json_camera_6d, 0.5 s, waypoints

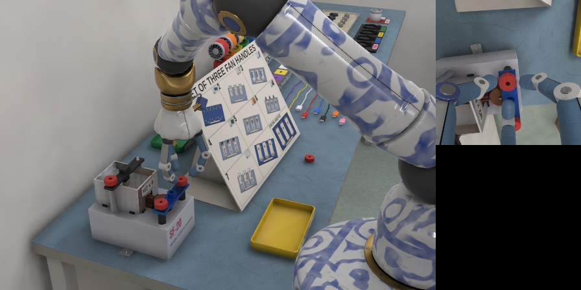R -76 53 1066, 1 87 49, 51 42 -75, 33, tips 0 -24 146, 21 12 146, -21 12 147. Base. Camera 714, 0 -87 -49
{"arm": {"position": [-0.076, 0.053, 1.066], "rotation": [0.859, -0.263, 0.440, 0.512, 0.419, -0.750], "gripper": 0.033, "thumb": [0.000, -0.024, 0.146], "index": [0.021, 0.012, 0.146], "middle": [-0.021, 0.012, 0.147]}, "base": [0.000, 0.000, 0.000]}

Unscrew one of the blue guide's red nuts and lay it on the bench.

{"arm": {"position": [-0.075, 0.068, 1.075], "rotation": [0.858, -0.263, 0.440, 0.513, 0.418, -0.750], "gripper": 0.033, "thumb": [0.000, -0.024, 0.147], "index": [0.021, 0.012, 0.146], "middle": [-0.022, 0.012, 0.147]}, "base": [0.000, 0.000, 0.000]}
